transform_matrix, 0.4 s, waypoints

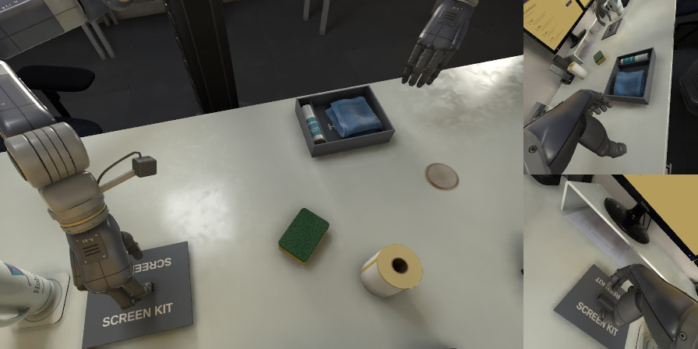R 602 -369 809, -3 -1 -100, 98 -17 -3, 42, tips 15 18 125, 24 75 126, 6 75 125, -10 41 65, -21 39 60. L 470 346 838, 0 0 -100, -45 89 0, 75, tips 15 -2 125, 21 -92 125, 4 -92 125, -13 -92 121, -27 -92 108. Camera 798 -208 1296, -47 20 -86, 46 89 -5
right matrix: 0.174 0.984 -0.028 0.602 0.985 -0.174 -0.006 -0.369 -0.011 -0.026 -1.000 0.809; gripper: 0.042; thumb: 0.015 0.018 0.125; index: 0.024 0.075 0.126; middle: 0.006 0.075 0.125; ring: -0.010 0.041 0.065; little: -0.021 0.039 0.060
left matrix: -0.892 -0.452 0.000 0.470 -0.452 0.892 0.001 0.346 -0.001 0.001 -1.000 0.838; gripper: 0.075; thumb: 0.015 -0.002 0.125; index: 0.021 -0.092 0.125; middle: 0.004 -0.092 0.125; ring: -0.013 -0.092 0.121; little: -0.027 -0.092 0.108

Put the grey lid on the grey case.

right matrix: 0.279 0.960 -0.006 0.610 0.960 -0.279 -0.001 -0.402 -0.003 -0.006 -1.000 0.805; gripper: 0.043; index: 0.024 0.076 0.126; ring: -0.010 0.041 0.066
left matrix: -0.892 -0.452 0.000 0.470 -0.452 0.892 0.000 0.346 0.000 0.000 -1.000 0.838; thumb: 0.016 -0.002 0.124; index: 0.021 -0.092 0.126; little: -0.027 -0.094 0.108
